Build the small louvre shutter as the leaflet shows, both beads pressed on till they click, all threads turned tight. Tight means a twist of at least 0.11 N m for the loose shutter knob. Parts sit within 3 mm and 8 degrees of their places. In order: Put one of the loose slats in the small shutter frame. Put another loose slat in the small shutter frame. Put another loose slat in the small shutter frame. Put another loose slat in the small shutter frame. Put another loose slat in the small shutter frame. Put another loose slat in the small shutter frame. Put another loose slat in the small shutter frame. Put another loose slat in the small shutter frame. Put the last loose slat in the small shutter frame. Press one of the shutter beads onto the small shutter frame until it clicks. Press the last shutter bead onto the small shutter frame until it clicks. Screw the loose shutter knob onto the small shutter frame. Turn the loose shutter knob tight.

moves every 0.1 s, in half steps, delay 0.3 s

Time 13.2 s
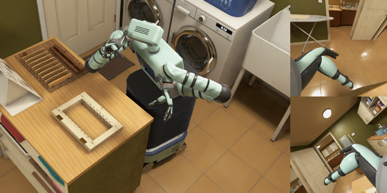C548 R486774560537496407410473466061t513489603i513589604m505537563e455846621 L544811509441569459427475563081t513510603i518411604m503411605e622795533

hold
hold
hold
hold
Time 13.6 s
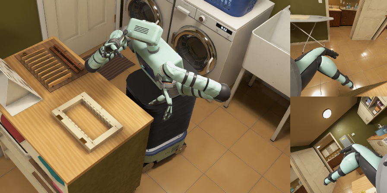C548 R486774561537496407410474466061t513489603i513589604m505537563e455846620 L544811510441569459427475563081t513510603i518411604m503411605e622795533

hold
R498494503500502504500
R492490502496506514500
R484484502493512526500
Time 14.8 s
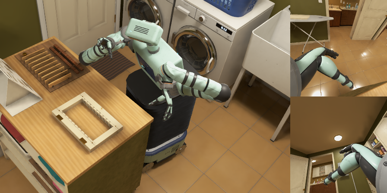C548 R475766561505498400442418499061t513489603i513589604m505537563e445842630 L544811509441569459427475563081t513510603i518411604m503411605e622795533

R476500511499580645500e462468588
R474520507505586655500e469464596
R466546502508590665500e475462601
R449572498516588670500e483462603
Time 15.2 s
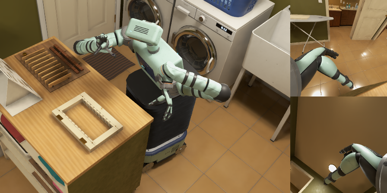C548 R467761564463476410537408509061t513489603i513589604m505537563e436835646 L544811510441569459427475563081t513510603i518411604m503411605e622795533

R423598501526586674500e492462604
R395616511538578674500e502462604
R365630529552570670500
R339634558565562661500e520460598
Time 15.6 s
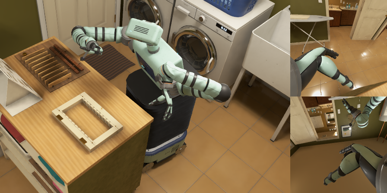C548 R458773564470432433588506454061t513489603i513589604m505537563e430826667 L544811510441569459427475563081t513510603i518411604m503411605e622795533

R318632594579552646500e527462594
R308620631591546628500e533466588
R314602666597542608500e536470578
R333582689599540586500e538474567
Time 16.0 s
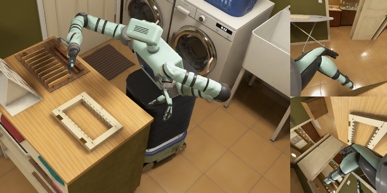C548 R427803572512455411488588454061t513489603i513589604m505537562e433818691 L544811510441569459427475563081t513510603i518411604m503411605e622795533

R359560704598536566500e539478561
R389540705591534547500
R417524694582532532500
R444512671569528518500
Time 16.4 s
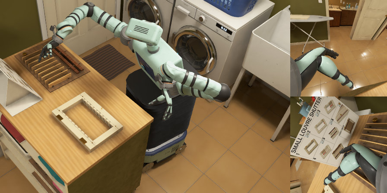C548 R388827610490530405423558527061t513489603i513589604m505537562e441812710 L544811510441569459427475563081t513510603i518411604m503411605e622795533

R465504642555524511500
R482500610542520508500
R492498571528514504500
R498496532514506500500
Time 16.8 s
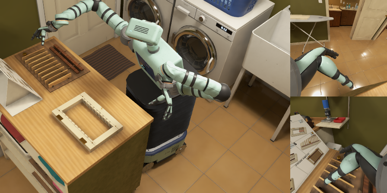C548 R370834653462571440425514565061t513489603i513589604m505537562e450808721 L544811510441569459427475563081t513510603i518411604m503411605e622795533

R500498507
hold
hold
hold
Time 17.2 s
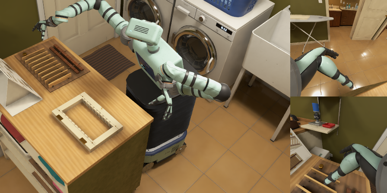C548 R368834667456579457431500572061t513489603i513589604m505537562e454807724 L544811510441569458427475563081t513510603i518411604m503411605e622795533

hold
R503496499
R506494499
R506492499
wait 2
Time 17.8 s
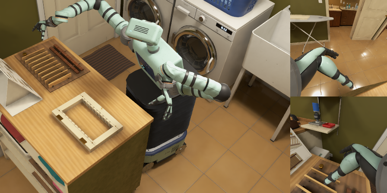C548 R368834666456579457431500572061t513489603i513589604m505537562e453807724 L544811510441569458427475563081t513510603i518411604m503411605e622795533

R500498500
R496508495t500506501i500495501
R490518489t500511501i500489501
R487522487499502502500t500512501i500488501
R485522486t500513500i500487500
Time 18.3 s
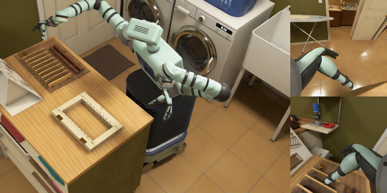C548 R368834666456579457430500572061t513489603i513589604m505537562e453807724 L544811510441569458427475563081t513510603i518411604m503411605e622795533

R485522486t500512500i500487500
R487522487t500512500i500487500
R487522487t500513500i500488500
R487524487t500510500i500495500
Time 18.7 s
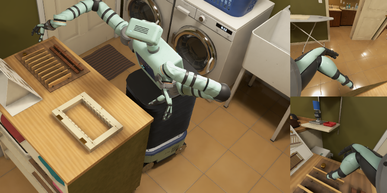C548 R365839663455579457431500572041t513502605i513576605m505537562e450809721 L544811510441569459427475563081t513510603i518411604m503411605e622795533

R489526488t500507500i500495500
R490526489t500502499i500494499
R493528493t501515496i502480495m500500498
R496528495t500502500i500498500m501500500
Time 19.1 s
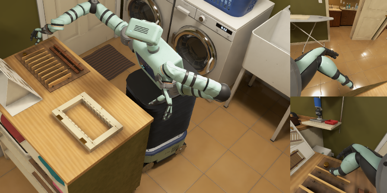C548 R361845660455579457431500572020t513516605i513561605m505536562e447811718 L544811510441569458427475563081t513510603i518411604m503411605e622795533

R498528496t501515496i501488496m500500499
R499530497t499494502i498510503m500500501
R501526498i499508502
R503522499
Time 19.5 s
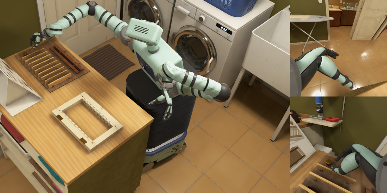C548 R359852658455579457431500572004t513526603i514549603m505536561e445813716 L544811510441569459427475563081t513510603i518411604m503411605e622795533

R503510499
hold
R502498501
hold
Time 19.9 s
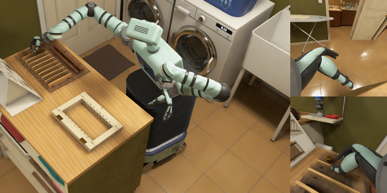C548 R359858658455579457431500572012t512522604i513557605m505536562e444815715 L544811510441569458427475563081t513510603i518411604m503411605e622795533

hold
hold
hold
R501496503
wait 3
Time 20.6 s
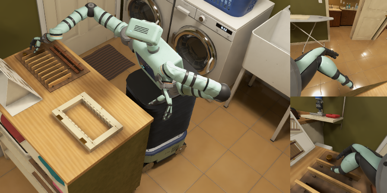C548 R359859658455579457431500572014t512520605i513559606m505536562e444816715 L544811510441569458427475563081t513510603i518411604m503411605e622795533

R505508503t500507500i500494500
R507522504
R505526503t500507500i500494500
R503522502t500506500i500493500
R502512501t500505500i500494500
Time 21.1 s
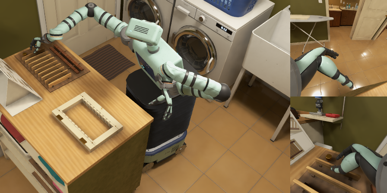C548 R359861658455579457431500572011t512523605i513556606m505536562e444816715 L544811510441569458427475563081t513510603i518411604m503411605e622795533

Rt500505500i501493500
Rt500506499i501493499
Rt500506500i501494499
Rt501505498i501495498
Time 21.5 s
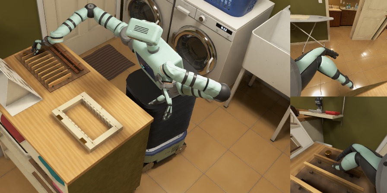C548 R359865658455579457431500572000t512530605i513549606m505536562e444817715 L544811510441569458427475563081t513510603i518411604m503411605e622795533

Rt501507497i501493497m500500497
hold
hold
Rt501506498i501494498m500500497
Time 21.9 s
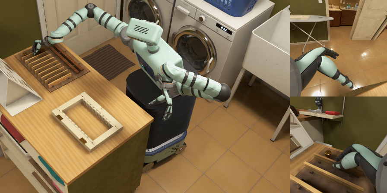C548 R359865659455579457431500572000t513532605i514546606m505536562e444817715 L544811510441569458427475563081t513510603i518411604m503411605e622795533

R503494499
R503476499
R504454498m500500498
R512432489499500497500
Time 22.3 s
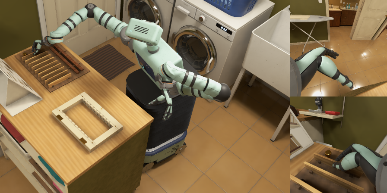C548 R359865658455579457431500572000t513532604i514546605m505537558e444817715 L544811510441569458427475563081t513510603i518411604m503411605e622795533

R523424472496500495500
R541448448493500493500e493482481
R556476429490502489500
R559490419487502487500
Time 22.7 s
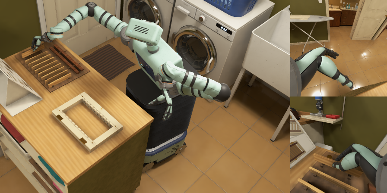C548 R361854657456579457431501573000t513532604i514546606m505537556e444815716 L544811510441569458427475563081t513510603i518411604m503411605e622795533

R560496418487502487500
R562498419488502485500
R562496419488500485500
R562498419487500487500
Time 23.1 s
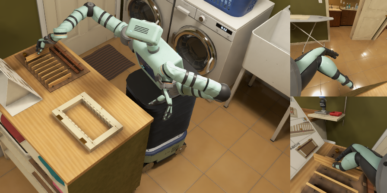C548 R372850641462578451433513573000t513532604i514546606m505537556e442812711 L544811510441569458427475563081t513510603i518411604m503411605e622795533

R564498420487502487500
R564498420487502487500
R562498419487500487500
R562498419489500488500
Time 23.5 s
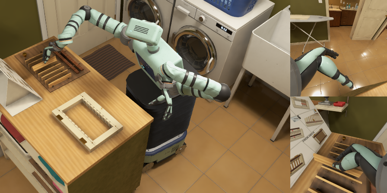C548 R386850622469577444436526572000t513532604i514546606m505537556e437813702 L544811510441569458427475563081t513510603i518411604m503411605e622795533

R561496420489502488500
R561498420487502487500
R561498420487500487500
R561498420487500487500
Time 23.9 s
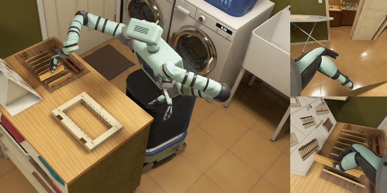C548 R400850604476574438439539570000t513532604i514546606m505537556e433814689 L544811510441569458427475563081t513510603i518411604m503411605e622795533

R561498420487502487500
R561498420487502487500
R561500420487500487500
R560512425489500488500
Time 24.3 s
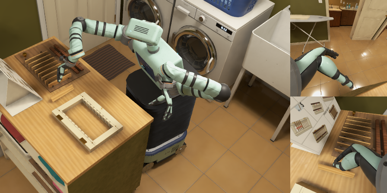C548 R413850585482570431445551566000t513534604i514543605m505537556e431815674 L544811510441569458427475563081t513510603i518411604m503411605e622795533

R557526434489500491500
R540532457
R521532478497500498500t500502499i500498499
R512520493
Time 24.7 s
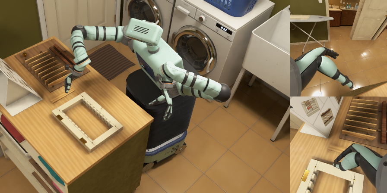C548 R426852567488566426451561562000t513534604i514544605m505537556e432818658 L544811510441569458427475563081t513510603i518411604m503411605e622795533

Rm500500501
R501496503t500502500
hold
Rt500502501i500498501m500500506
